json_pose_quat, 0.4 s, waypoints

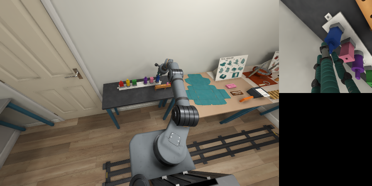R 833 -210 132, 51 3 -86, -86 -2 -51, 31. Base. Head -9 52. Camera 15 156 881, 61 -10 -79, -16 -99 0
{"arm": {"position": [0.833, -0.210, 0.132], "rotation": [0.194, -0.691, 0.672, -0.181], "gripper": 0.031}, "base": [0.000, 0.000, 0.000], "head": [-0.163, 0.909]}

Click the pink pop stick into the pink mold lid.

{"arm": {"position": [0.817, -0.223, 0.189], "rotation": [0.189, -0.693, 0.672, -0.181]}}
